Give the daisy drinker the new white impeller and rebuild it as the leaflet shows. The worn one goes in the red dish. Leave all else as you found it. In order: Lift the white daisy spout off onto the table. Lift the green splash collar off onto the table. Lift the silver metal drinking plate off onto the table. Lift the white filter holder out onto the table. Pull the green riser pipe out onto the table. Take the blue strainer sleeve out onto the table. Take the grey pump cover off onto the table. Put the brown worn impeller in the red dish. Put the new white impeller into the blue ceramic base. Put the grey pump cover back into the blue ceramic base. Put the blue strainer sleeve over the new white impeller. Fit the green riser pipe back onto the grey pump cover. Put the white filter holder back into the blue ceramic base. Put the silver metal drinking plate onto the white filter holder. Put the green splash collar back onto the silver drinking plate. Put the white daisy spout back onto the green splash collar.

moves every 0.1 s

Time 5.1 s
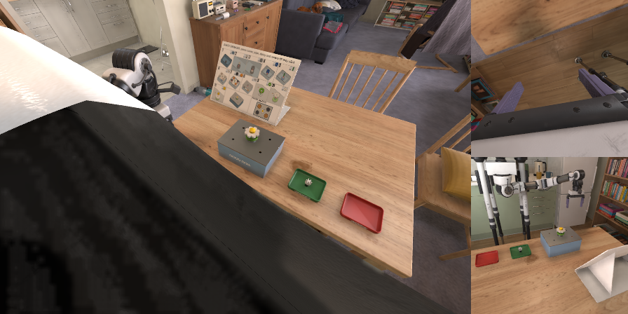C550 R438604361499600500579501438110e425575276

hold
B500502500
B502507500
B504515500
B506523500
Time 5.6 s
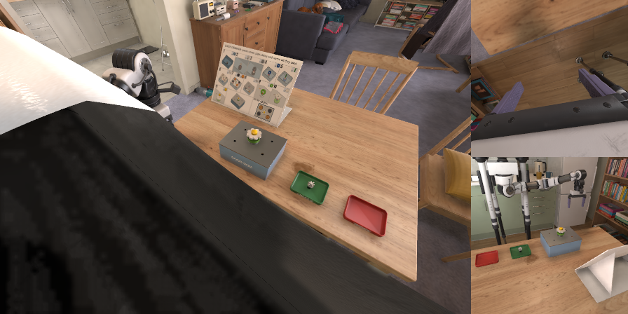C550 R438604361499600500579501438110e425575276

B507529500
B508533500
B509536500
B509539500
B509540500
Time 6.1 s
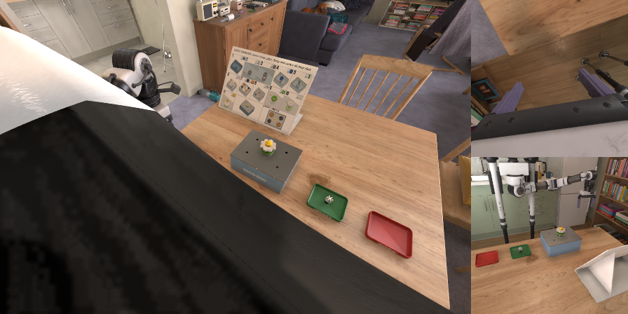C550 R438604361499600500579501438110e426575275

B509539500
B509536500
B508531500
B507526500
B505521500
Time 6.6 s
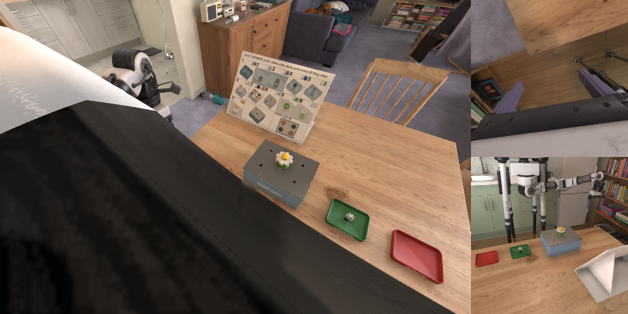C550 R438604361500600500579501438110e426575275

B503514499
hold
hold
hold
hold
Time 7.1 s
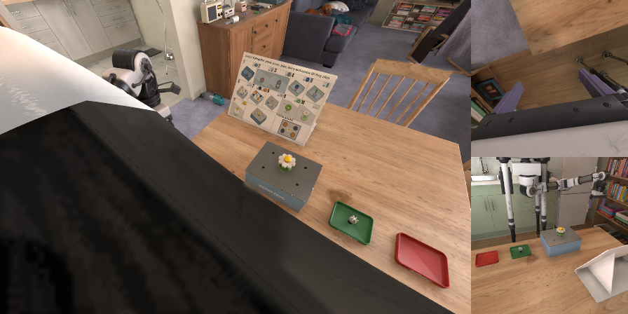C550 R438604361499600500579501438110e425575277

hold
hold
R505496499
R513492498500500500467e499481495
R527490495e500464494
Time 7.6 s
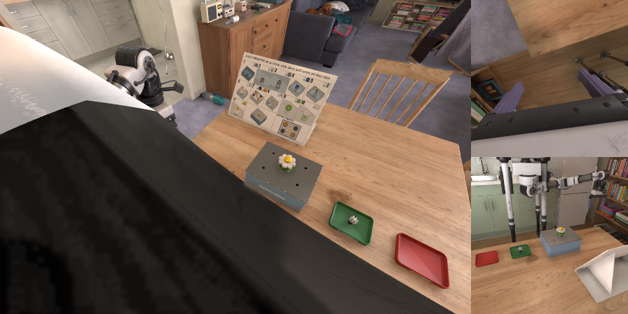C550 R442602360499600500579501438110e425572276

R540490492500501500500e502457492
R549493491500504500500e505459495
R553495491500506499500e506471502
R554497490500506499500e506486509
R554498490500506499500e506494513
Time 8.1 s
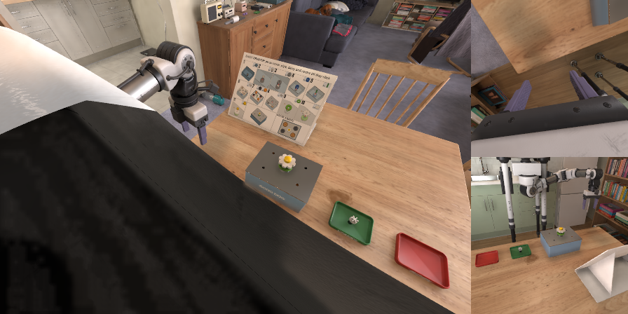C550 R469599355499600501573501432077e427555276

R554499491500506499500e508496518
R554499491499506499500e510495521
R554499491499505500500e512494524
R554500490500505500500e514493525
R554500490500505499500e515494526
